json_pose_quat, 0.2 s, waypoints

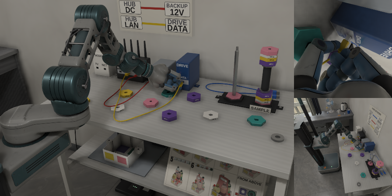R 672 -279 849, 57 -63 -53, -8 -69 72, 0, tips 0 -19 159, -22 0 88, 0 -18 116, 10 0 140. Base. Camera -443 -808 1442, 75 48 -47, 51 -86 -7
{"arm": {"position": [0.672, -0.279, 0.849], "rotation": [0.388, 0.871, 0.083, 0.290], "gripper": 0.000, "thumb": [0.000, -0.019, 0.159], "index": [-0.022, 0.000, 0.088], "middle": [0.000, -0.018, 0.116], "ring": [0.010, 0.000, 0.140]}, "base": [0.000, 0.000, 0.000]}

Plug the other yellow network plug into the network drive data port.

{"arm": {"position": [0.680, -0.278, 0.849], "rotation": [0.387, 0.870, 0.084, 0.293], "thumb": [0.000, 0.013, 0.140], "index": [-0.024, 0.000, 0.097], "middle": [0.000, -0.024, 0.102], "ring": [-0.003, 0.000, 0.151]}}
